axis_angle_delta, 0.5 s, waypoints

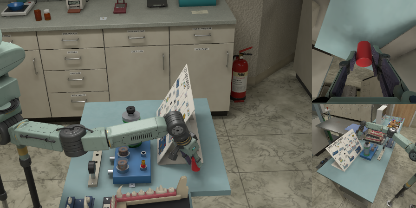R 919 287 68, 14 40 -91, -94 34 0, 35. Base. Camera 1444 -910 1090, -43 75 -50, 87 49 -3

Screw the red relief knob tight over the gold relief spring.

position: -5.6 -3.6 3.7; rotation: 0.00 0.01 1.00 32.5; gripper: 3.0
base: 0.0 0.0 0.0
